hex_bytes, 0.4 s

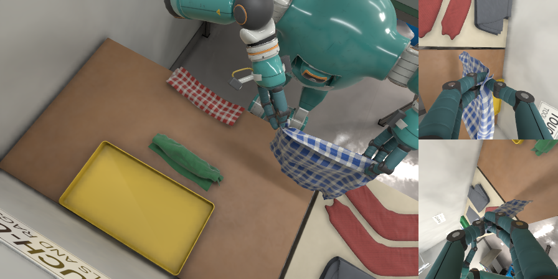R 191 526 222, 37 66 -65, -11 73 68, 0, tips 0 -4 146, 12 2 146, -12 4 147. L 377 527 118, -28 81 -51, -41 -58 -70, 0, tips 0 4 142, 12 -8 145, -12 -7 145. Base. Camera 1669, 6 95 32, 100 -7 0

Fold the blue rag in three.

800800800800800800FED800800800800800800800800800800800800800800800FFF8008008008008008008008008002B5800800
